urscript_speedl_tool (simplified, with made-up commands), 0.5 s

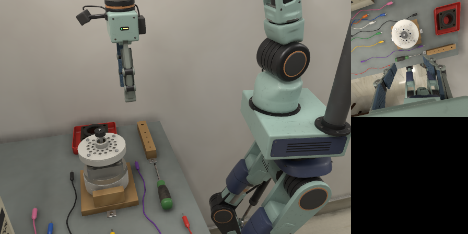R -119 327 704, 0 100 -1, -27 1 96, 80. Base. Camera 642, 0 51 86, 100 0 0

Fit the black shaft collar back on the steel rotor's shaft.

halt
